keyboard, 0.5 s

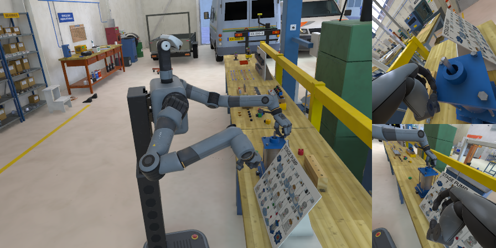R 212 650 1044, -22 91 35, 84 -1 55, 11, tips 17 28 107, 26 65 108, 6 44 75, -13 40 67. L 505 710 1431, 3 100 -5, -48 5 87, 1, tips 17 -33 107, 25 -56 108, 6 -44 71, -13 -41 63. Base. Camera 933, -3 38 92, 100 7 0

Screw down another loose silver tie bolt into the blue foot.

L> a1 r3 w2 q16 z8 thumb -1 7 0 index 0 -9 0
